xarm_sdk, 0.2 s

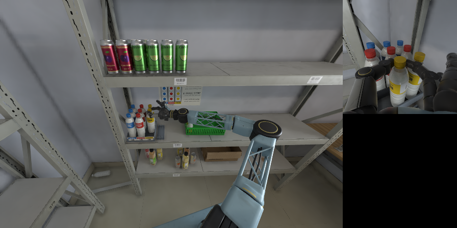R 826 134 1149, 62 78 -11, 78 -62 0, 22, tips 0 -24 175, 30 119 162, 0 22 176, -30 115 165. Base. Head -15 34. Camera 26 180 1651, 80 -22 -56, -27 -96 0
arm.set_servo_cartesian([825.9, 133.6, 1149.4, -179.3, -83.9, 50.7])
arm.set_gripper_position(125)
arm.move_thumb(0.0, -23.9, 174.7)
arm.move_index(30.3, 118.8, 161.7)
arm.move_middle(0.0, 21.7, 176.3)
arm.move_ring(-30.3, 114.6, 165.5)
base.move(0.0, 0.0, 0.0)
head.move(-15.5, 34.1)

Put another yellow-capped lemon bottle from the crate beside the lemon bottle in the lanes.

arm.set_servo_cartesian([825.7, 132.5, 1152.2, -179.3, -83.9, 50.7])
arm.set_gripper_position(37)
arm.move_thumb(0.0, 4.1, 161.7)
arm.move_index(30.3, 110.8, 167.7)
arm.move_middle(0.0, -20.3, 154.3)
arm.move_ring(-30.3, 110.6, 168.5)
